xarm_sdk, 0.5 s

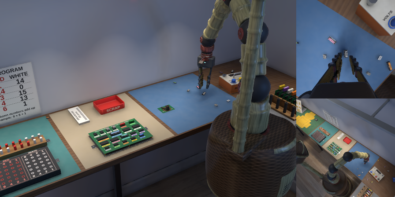R 489 -320 67, -1 1 -100, -96 -29 0, 27. Base. Camera -520 1213 990, 60 -63 -49, -73 -69 -1
arm.set_servo_cartesian([488.7, -320.2, 67.3, 179.9, 0.9, -73.3])
arm.set_gripper_position(172)
base.move(0.0, 0.0, 0.0)

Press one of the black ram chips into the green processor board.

arm.set_servo_cartesian([488.5, -323.5, 46.2, 180.2, 0.1, -73.9])
